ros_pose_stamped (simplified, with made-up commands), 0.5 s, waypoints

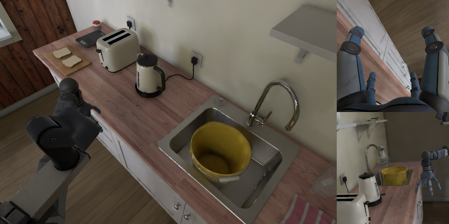R 479 374 77, 0 0 -100, 0 100 0, 150, tips 0 -86 147, 86 0 147, 0 86 147, -86 0 147. Base. Camera 125 -272 917, 56 30 -77, 48 -88 1
pose: {position: {x: 0.4789, y: 0.3743, z: 0.0775}, orientation: {x: 0.000, y: 1.000, z: 0.000, w: 0.000}}
gripper: {position: 0.1501}
thumb: {thumb_x: 0.0000, thumb_y: -0.0858, thumb_z: 0.1467}
index: {index_x: 0.0856, index_y: 0.0000, index_z: 0.1467}
middle: {middle_x: 0.0000, middle_y: 0.0856, middle_z: 0.1467}
ring: {ring_x: -0.0856, ring_y: 0.0000, ring_z: 0.1467}
base: {forward: 0.0000, left: 0.0000, turn_left: 0.000}

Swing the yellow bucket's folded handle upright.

pose: {position: {x: 0.4790, y: 0.3745, z: 0.0776}, orientation: {x: 0.000, y: 1.000, z: 0.000, w: 0.000}}
base: {forward: -0.0661, left: -0.0600, turn_left: 0.062}
